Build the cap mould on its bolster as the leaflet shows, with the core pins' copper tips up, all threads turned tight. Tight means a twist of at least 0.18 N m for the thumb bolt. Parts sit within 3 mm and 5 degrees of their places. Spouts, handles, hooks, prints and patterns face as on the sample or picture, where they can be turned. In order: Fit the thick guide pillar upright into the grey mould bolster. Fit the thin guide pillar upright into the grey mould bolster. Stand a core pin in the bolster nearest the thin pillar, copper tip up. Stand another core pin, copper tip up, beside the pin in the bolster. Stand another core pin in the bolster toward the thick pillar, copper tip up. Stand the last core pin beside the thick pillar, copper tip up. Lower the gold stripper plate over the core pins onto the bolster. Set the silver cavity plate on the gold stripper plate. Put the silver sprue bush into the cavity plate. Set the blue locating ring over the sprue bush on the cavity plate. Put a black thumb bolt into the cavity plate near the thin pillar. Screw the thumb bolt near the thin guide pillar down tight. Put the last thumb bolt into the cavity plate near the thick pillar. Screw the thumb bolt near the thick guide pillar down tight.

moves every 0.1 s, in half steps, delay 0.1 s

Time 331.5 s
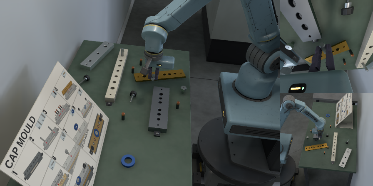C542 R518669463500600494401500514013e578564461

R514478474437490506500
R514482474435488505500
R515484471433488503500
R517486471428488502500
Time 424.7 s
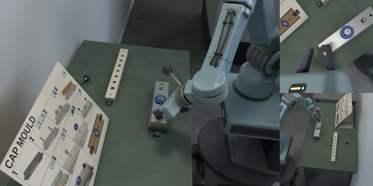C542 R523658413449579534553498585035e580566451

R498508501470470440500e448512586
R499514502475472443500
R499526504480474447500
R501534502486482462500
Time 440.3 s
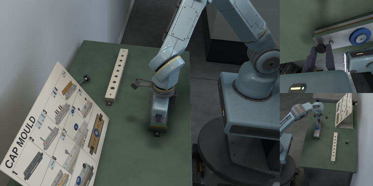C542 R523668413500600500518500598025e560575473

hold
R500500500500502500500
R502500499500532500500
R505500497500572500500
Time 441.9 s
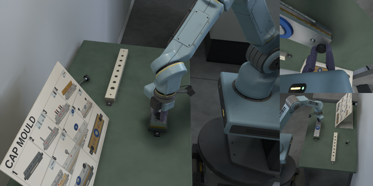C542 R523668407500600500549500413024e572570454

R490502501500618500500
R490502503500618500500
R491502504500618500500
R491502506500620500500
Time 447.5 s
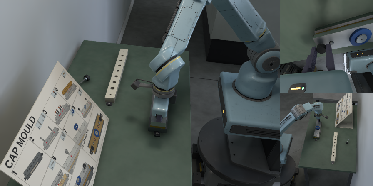C542 R523668413500600500518500598024e560576473

R502500499500538500500
R505502497500576500500
R507502496498598501500
R509502494498606501500
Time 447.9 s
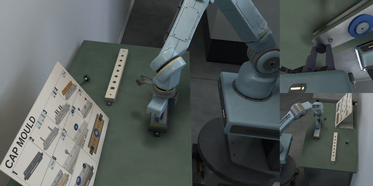C542 R524668413500600500553500585024e561574471

R506502492500608500500
R504502491500610500500
R502502491498610501500
R500502492498612501500
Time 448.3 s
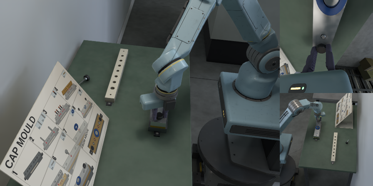C542 R525668411500600500598500520024e566571465

R497502490500614500500
R496502491500614500500
R494502493500614500500
R492502494499614498500
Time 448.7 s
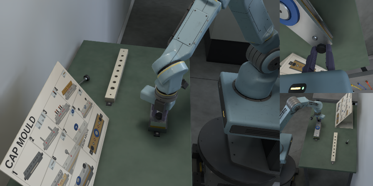C542 R524668408500600500580500440024e570570458

R493502496499614498500
R491502498499616498500
R490502501499618498500
R490502503499620498500
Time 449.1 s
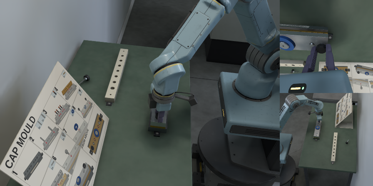C542 R522668407499600500506500400024e574570450

R491502504499620498500
R491504506499620498500
R494504510498620499500
R496504509498620499500
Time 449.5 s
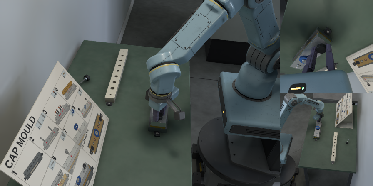C542 R520668408499600501426500433024e577570444

R499504511500618500500
R501504510500616500500
R503504512500618500500
R505504511500620500500e519504477
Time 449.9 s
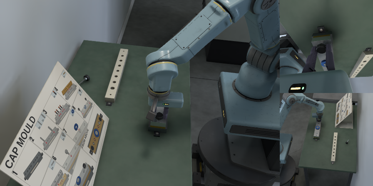C542 R519668411500600501401500515024e581571438

R506504509500616500500
R508504506500610500500
R507504504500590500500
R504504501500550500500
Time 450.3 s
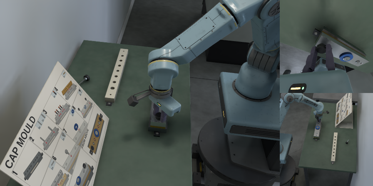C542 R520668413500600501445499584024e586572432

hold
hold
R500504500500500500512
hold
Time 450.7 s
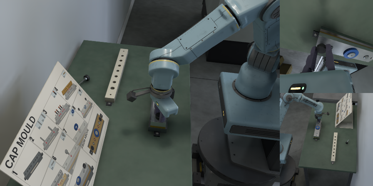C542 R521668413500600501458499591024e587572430

hold
hold
R499502498500496500500
R496502499500470500500
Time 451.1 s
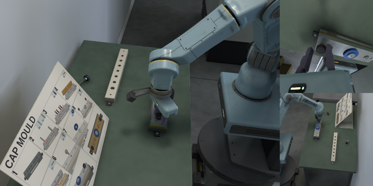C542 R521668413500600501458499591036e587572430

R489500499500430500500
R487500497498402501500
R487500491500388500500
R492500486500382500500
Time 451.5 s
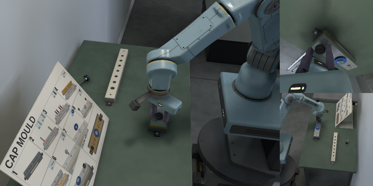C542 R519669413500600500416500555036e584572434

R497500482500382500500
R500498484500384500500
R504500483500382500500
R509500485500380500500
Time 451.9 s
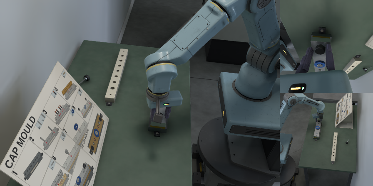C542 R518669409500600500405500469036e579571440

R511500487500380500500
R514500490500382500500
R514500492500382500500
R515500496500382500500
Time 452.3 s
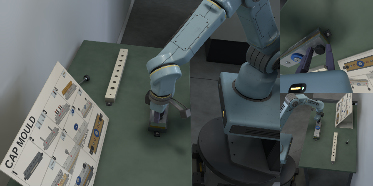C542 R521669406500600500465500406036e575571446

R517500502501382502500
R518500506501382502500
R516500506500382500500
R513500511500382500500
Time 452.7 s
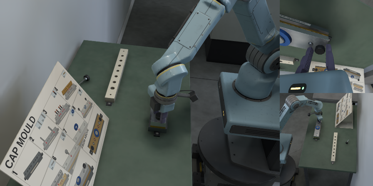C542 R524669407499600500551500414036e573570452

R510500514500384500500
R508500514500390500500
R504500515500392500500
R500500516500392500500
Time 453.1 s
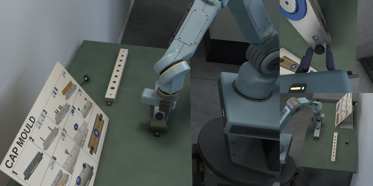C542 R526669409500600500598500482036e570570460

R496500516500392500500
R493500514500392500500
R493500512500394500500e474514536
R490500511500396500500e474516534
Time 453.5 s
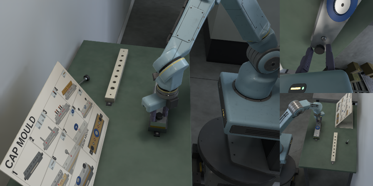C542 R525669413501600500581500559036e566571467

R488500509500400500500e475516529
R486500504500406500500e477518524
R489500499500438500500
R496500493500478500464
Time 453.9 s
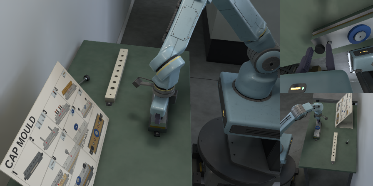C542 R523669414501600500523500597036e560575473

hold
hold
hold
hold
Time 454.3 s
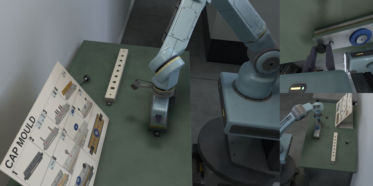C542 R523668413500600500518500598024e559576473

hold
R500502500500504500500
R502502499500532500500
R506502498500568500500
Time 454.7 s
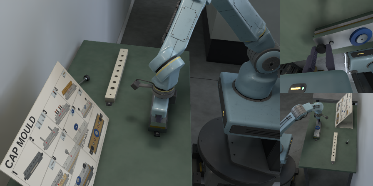C542 R523668413500600500522500597024e559576473

R507502496500592500500
R509502494500604500500
R506502492500606500500
R506502492500608500500
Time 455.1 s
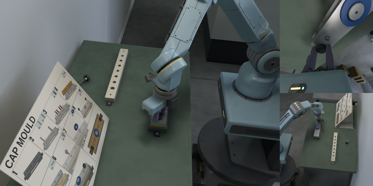C542 R524668412500600500580500561024e563573468

R504502491500608500500
R502502491500610500500
R500502492500608500500
R497502490500612500500
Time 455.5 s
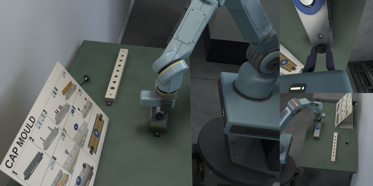C542 R525668409500600500599500484024e568571462

R496502493500614500500
R494502493500614500500
R493502496500616500500
R491502498500616500500
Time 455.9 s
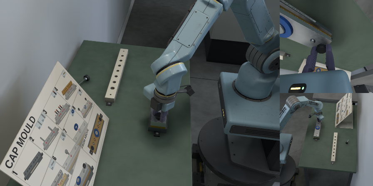C542 R523668407500600500553500415024e572570455

R490504501499618498500
R490504503499618498500
R491504504499618498500
R491504506499620498500
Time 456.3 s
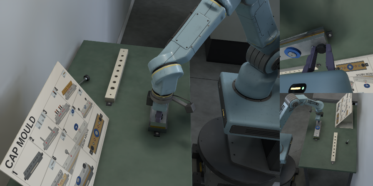C542 R521668407499600500469500405024e575570448

R494504508499618498500
R496504507500604500500
R498504507500584500500
R501504504500548500500
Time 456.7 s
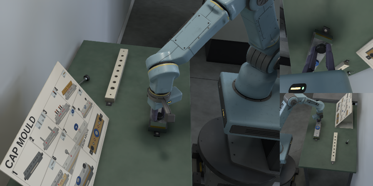C542 R519668409499600501410500457024e578571442

R502504501500518500500
hold
hold
R502504499499502498512
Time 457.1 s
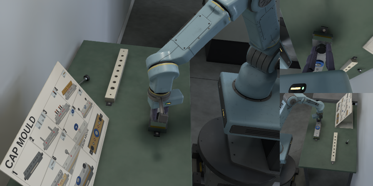C542 R519668409499600501405499470024e579571440

hold
R502504499500500500500
hold
hold
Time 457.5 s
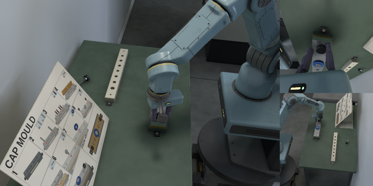C542 R519669409499600500404499471036e579571440

R500500500
R498494501
R492480502500494500500
R486466508502488499500
R472458528504472501500
